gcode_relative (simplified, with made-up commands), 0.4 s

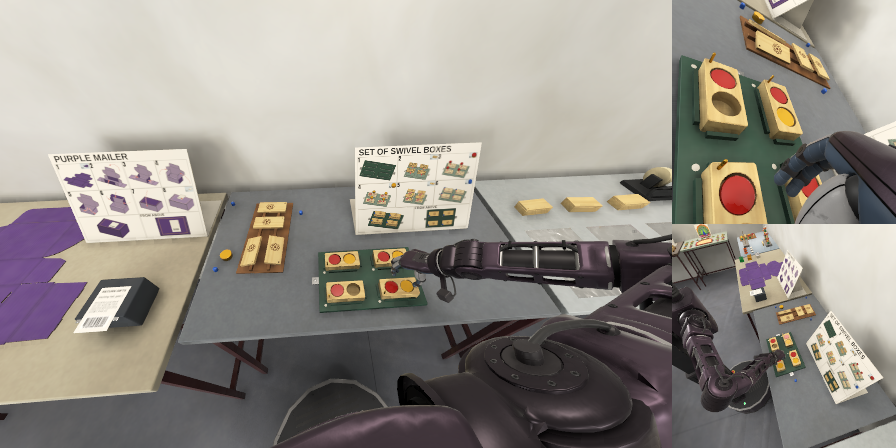R 334 -305 87, 0 -1 -100, 86 50 0, 46, tips 13 11 104, 20 70 106, 5 69 105, -8 34 54, -18 33 49. Base. Camera 123 -30 646, 62 -22 -75, -33 -94 0

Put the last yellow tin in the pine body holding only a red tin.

G91 G1 X36.9 Y94.4 Z12.8 A0.0 B0.1 C3.2 S50.4
